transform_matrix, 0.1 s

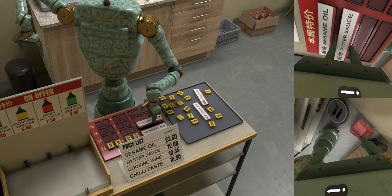R 273 -388 1100, 0 0 -100, 0 -100 0, 110. L 369 340 851, 0 1 -100, -77 -64 0, 39. Base. Camera 1574 554 2140, -72 -15 -68, -22 97 3
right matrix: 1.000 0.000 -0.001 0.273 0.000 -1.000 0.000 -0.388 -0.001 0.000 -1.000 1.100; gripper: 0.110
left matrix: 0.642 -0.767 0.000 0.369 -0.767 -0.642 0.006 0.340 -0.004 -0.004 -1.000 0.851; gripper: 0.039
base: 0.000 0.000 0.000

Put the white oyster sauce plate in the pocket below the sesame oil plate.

left matrix: 0.645 -0.765 0.002 0.370 -0.764 -0.645 0.007 0.341 -0.004 -0.006 -1.000 0.848; gripper: 0.000
